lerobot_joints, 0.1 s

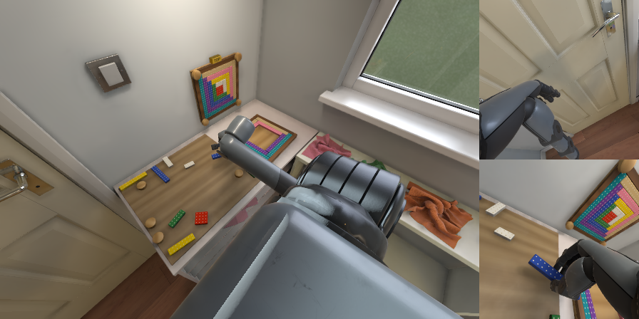R joints -14 28 3 122 9 -77 35, 460 -409 78, -1 1 -100, 90 -44 -1, 17, tips 17 31 123, 25 65 124, 6 64 124, -13 42 56. L joints 1 45 24 118 49 -90 5, 495 472 236, 0 0 -100, -100 0 0, 96, tips 17 13 122, 29 -106 123, 6 -107 125, -18 -107 121. Torso joints 690. Base. Head -50 51. Camera 99 -59 640, 40 -49 -78, -77 -64 0
{"right_j1.pos": -13.9, "right_j2.pos": 28.1, "right_j3.pos": 2.8, "right_j4.pos": 122.5, "right_j5.pos": 9.2, "right_j6.pos": -76.6, "right_j7.pos": 35.0, "right_grip.pos": 18, "right_thumb_x.pos": 16.5, "right_thumb_y.pos": 30.6, "right_thumb_z.pos": 123.3, "right_index_x.pos": 25.1, "right_index_y.pos": 64.7, "right_index_z.pos": 124.2, "right_middle_x.pos": 5.6, "right_middle_y.pos": 64.2, "right_middle_z.pos": 124.4, "right_ring_x.pos": -13.5, "right_ring_y.pos": 42.1, "right_ring_z.pos": 56.4, "left_j1.pos": 0.8, "left_j2.pos": 45.2, "left_j3.pos": 23.6, "left_j4.pos": 118.4, "left_j5.pos": 49.4, "left_j6.pos": -89.7, "left_j7.pos": 5.3, "left_grip.pos": 100, "left_thumb_x.pos": 16.8, "left_thumb_y.pos": 12.6, "left_thumb_z.pos": 122.0, "left_index_x.pos": 29.1, "left_index_y.pos": -106.0, "left_index_z.pos": 123.5, "left_middle_x.pos": 5.6, "left_middle_y.pos": -106.9, "left_middle_z.pos": 124.6, "left_ring_x.pos": -18.0, "left_ring_y.pos": -107.0, "left_ring_z.pos": 121.0, "t1.pos": 690.3, "forward.pos": 0.0, "left.pos": 0.0, "turn_left.pos": 0.0, "pan.pos": -50.3, "tilt.pos": 50.9}

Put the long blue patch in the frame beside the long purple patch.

{"right_j1.pos": -13.0, "right_j2.pos": 26.5, "right_j3.pos": 5.2, "right_j4.pos": 120.1, "right_j5.pos": 5.0, "right_j6.pos": -78.6, "right_j7.pos": 40.3, "right_grip.pos": 2, "right_thumb_x.pos": 17.4, "right_thumb_y.pos": 40.5, "right_thumb_z.pos": 120.8, "right_index_x.pos": 25.1, "right_index_y.pos": 60.1, "right_index_z.pos": 122.7, "right_middle_x.pos": 5.6, "right_middle_y.pos": 59.3, "right_middle_z.pos": 122.6, "right_ring_x.pos": -13.3, "right_ring_y.pos": 41.7, "right_ring_z.pos": 57.1, "left_j1.pos": 0.8, "left_j2.pos": 45.2, "left_j3.pos": 23.6, "left_j4.pos": 118.5, "left_j5.pos": 49.4, "left_j6.pos": -89.7, "left_j7.pos": 5.3, "left_grip.pos": 100, "left_thumb_x.pos": 16.8, "left_thumb_y.pos": 12.6, "left_thumb_z.pos": 122.0, "left_index_x.pos": 29.1, "left_index_y.pos": -105.9, "left_index_z.pos": 123.5, "left_middle_x.pos": 5.6, "left_middle_y.pos": -106.9, "left_middle_z.pos": 124.6, "left_ring_x.pos": -18.0, "left_ring_y.pos": -107.0, "left_ring_z.pos": 121.0, "t1.pos": 690.3, "forward.pos": 0.0, "left.pos": 0.0, "turn_left.pos": 0.0, "pan.pos": -50.2, "tilt.pos": 50.9}
